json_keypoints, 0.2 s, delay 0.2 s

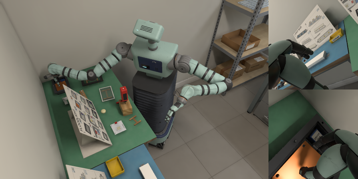R 421 -687 43, 20 23 -95, -62 -72 -30, 30, tips 12 18 104, 18 60 105, 3 61 105. L 463 266 135, 44 -12 -89, -86 23 -46, 81, tips 13 10 103, 18 -89 104, 3 -89 105. Base. Camera 1226 412 1165, -63 -32 -71, -41 91 -4
{"right": {"points": [397.8, -714.6, 157.8, 437.0, -669.0, 51.0, 405.6, -705.4, 35.8], "thumb": [12.4, 17.6, 104.1], "index": [17.8, 60.4, 105.5], "middle": [3.3, 60.9, 105.2]}, "left": {"points": [410.4, 281.0, 241.6, 419.8, 277.6, 111.8, 506.3, 254.5, 157.7], "thumb": [12.8, 10.3, 103.3], "index": [17.8, -89.0, 104.3], "middle": [3.4, -89.5, 105.3]}, "base": [0.0, 0.0, 0.000]}

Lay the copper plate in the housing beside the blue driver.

{"right": {"points": [397.4, -714.6, 153.5, 433.2, -673.0, 43.9, 401.8, -709.5, 31.1], "thumb": [12.8, 17.3, 104.1], "index": [17.9, 60.0, 105.3], "middle": [3.1, 61.2, 105.2]}, "left": {"points": [410.6, 281.1, 241.5, 419.9, 277.7, 111.7, 506.5, 254.6, 157.5], "thumb": [12.7, 10.2, 103.3]}, "base": [0.0, -0.1, 0.000]}
